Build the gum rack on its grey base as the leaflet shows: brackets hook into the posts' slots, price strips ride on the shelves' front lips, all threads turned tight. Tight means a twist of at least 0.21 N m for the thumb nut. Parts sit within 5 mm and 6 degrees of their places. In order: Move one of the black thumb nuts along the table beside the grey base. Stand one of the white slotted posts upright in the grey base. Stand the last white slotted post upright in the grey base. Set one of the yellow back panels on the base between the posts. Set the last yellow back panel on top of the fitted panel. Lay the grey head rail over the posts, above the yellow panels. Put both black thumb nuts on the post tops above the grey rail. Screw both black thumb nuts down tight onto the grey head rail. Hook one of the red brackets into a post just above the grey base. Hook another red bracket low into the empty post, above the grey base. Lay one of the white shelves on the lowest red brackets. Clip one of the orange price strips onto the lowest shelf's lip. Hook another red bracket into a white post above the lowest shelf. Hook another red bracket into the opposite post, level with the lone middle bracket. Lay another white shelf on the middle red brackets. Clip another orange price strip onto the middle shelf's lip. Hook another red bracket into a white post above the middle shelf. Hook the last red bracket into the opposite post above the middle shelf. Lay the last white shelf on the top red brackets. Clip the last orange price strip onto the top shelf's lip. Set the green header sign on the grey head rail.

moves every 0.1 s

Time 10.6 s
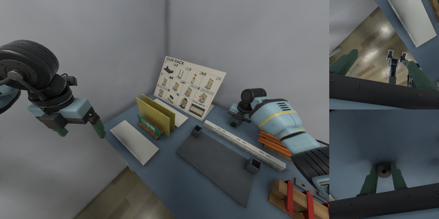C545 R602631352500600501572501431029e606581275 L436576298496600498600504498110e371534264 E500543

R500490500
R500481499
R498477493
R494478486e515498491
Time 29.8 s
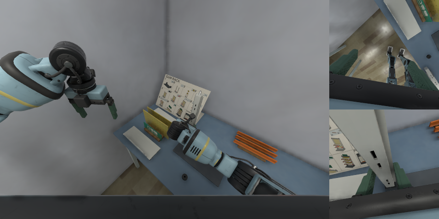C545 R544640361555556562574501433040e572612277 L436582323496600498600504498110e378554283 E500543

R500506500
R499502500
hold
hold
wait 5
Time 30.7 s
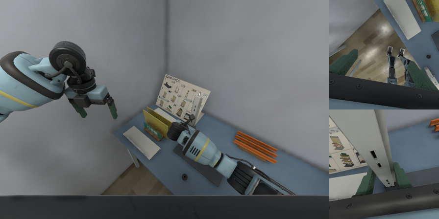C545 R544641361555556562574501433040e571613276 L436582323496600498600504498110e378554283 E500543

R500499499500500500516
hold
hold
hold
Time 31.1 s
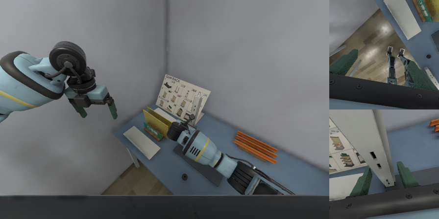C545 R544641361555556562574501433056e572613276 L436582323496600498600504498110e378554284 E500543

R496496496 L494504501e495498495
R488488488e499499501 L484510501e487493487
R483483481500500502500 L473517501499501499500e480489479
R484483479500500504500 L466522501497501498500e478489475
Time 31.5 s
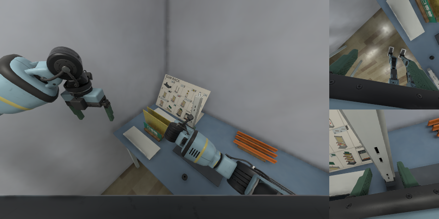C545 R539636356554557562574502433056e571613276 L429586323496600498600503497110e373551278 E500543

R490489476499501508500 L463524501496502498500e481496476
R499497472499502514500 L463524502496502498500
R505505469498503518500 L463525501496502498500
R506508470497503518500 L464524501497502498500
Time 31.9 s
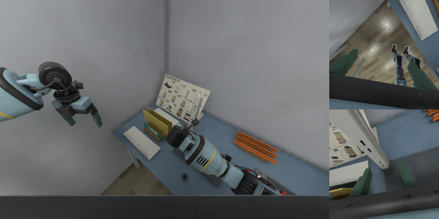C545 R538635344543567560571515432056e575618269 L413597324500600491600500495110e366552268 E500543

R505510470497503518500 L468521501497502498500
R505512470496503518500 L475517501497501499500
R504513469495504518500e514510470 L484511501
R503514469495505518500e513509470 L493504500500500500500
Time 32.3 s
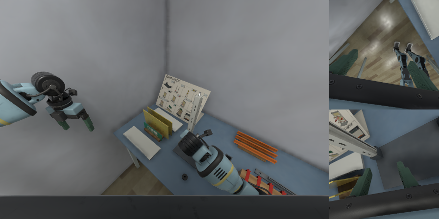C545 R540640331526580554562529427056e582623256 L402604324502599487600497493110e364554264 E500543

R501514469495505517500
R500514469494505517500
R499512470494505517500
R498513469493505516500
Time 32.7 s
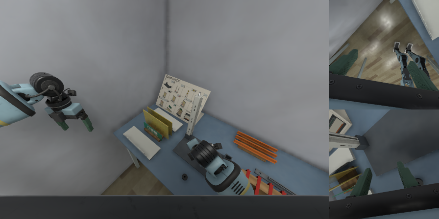C545 R540645318507589546547537420056e585627241 L402604324502599488600497493110e363554264 E500543

R498511472493504514500
R498509477494504512500e506501476
R499505485496503508500
R499502494
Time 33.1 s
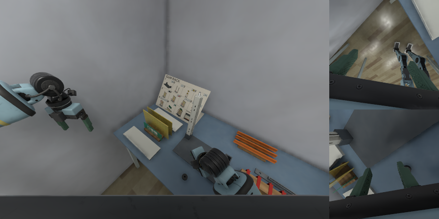C545 R539649308493592538536538415056e587628231 L402604324502599488600497493110e363554264 E500543

R499501499
hold
hold
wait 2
R500501500
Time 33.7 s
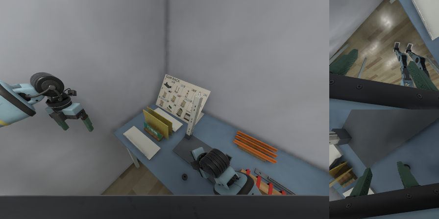C545 R539649308493592538536538415056e587628230 L402604324502599488600497493110e363554264 E500543

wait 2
R501500500
hold
B500500499
B501501494
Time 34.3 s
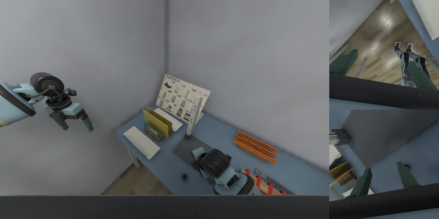C545 R539650307493592538536538415056e587628230 L402604324502599488600497493110e363554264 E500543

B502501483
B504502470
B506503459
B508503449
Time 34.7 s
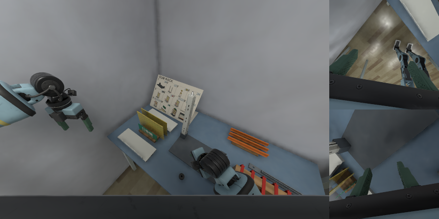C544 R539650308493592538536538415056e587628230 L402604324502599488600497493110e363554264 E500543

B509504440
B510504433
B511504427
B512504423
